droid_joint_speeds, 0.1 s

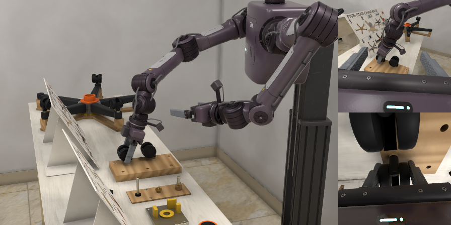R joints 71 -5 -98 49 -55 -23 123, 593 83 47, 34 9 -94, -27 96 0, 54. L joints 7 110 -68 130 42 31 -115, 379 243 279, 61 -78 -15, -79 -61 -2, 110. Torso joints 749. Base. Camera 505 1673 735, -4 -95 -31, -100 5 0

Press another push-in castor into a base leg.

[0.00, 0.00, 0.00, 0.00, 0.00, 0.00, 0.00, 0.66, 0.00, 0.00, 0.00, 0.00, 0.00, 0.00, 0.00, 0.00, 0.000, 0.000, 0.000, 0.00]
